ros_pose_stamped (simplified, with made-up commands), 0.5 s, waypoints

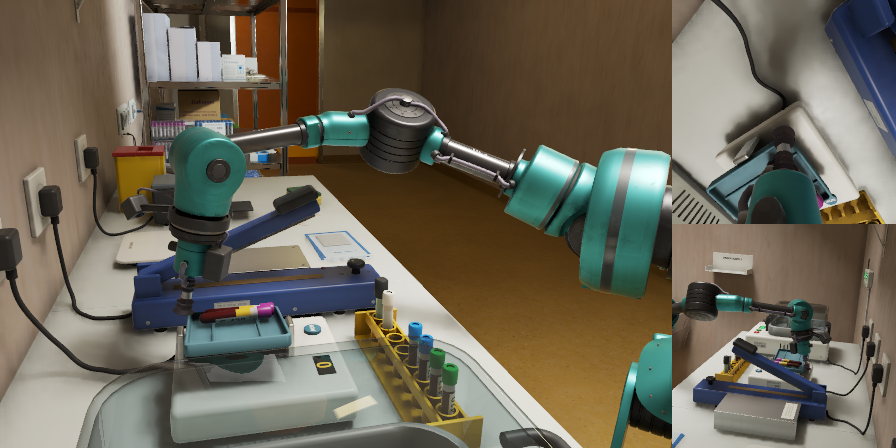R 417 -605 78, 15 -15 -98, -92 -39 -8, 40. Camera 843 -142 376, -82 -49 -29, -51 86 2
pose: {position: {x: 0.4174, y: -0.6049, z: 0.0777}, orientation: {x: 0.826, y: -0.554, z: 0.104, w: 0.023}}
gripper: {position: 0.0400}

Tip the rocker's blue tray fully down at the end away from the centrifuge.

pose: {position: {x: 0.4174, y: -0.6051, z: 0.0677}, orientation: {x: 0.826, y: -0.554, z: 0.104, w: 0.024}}
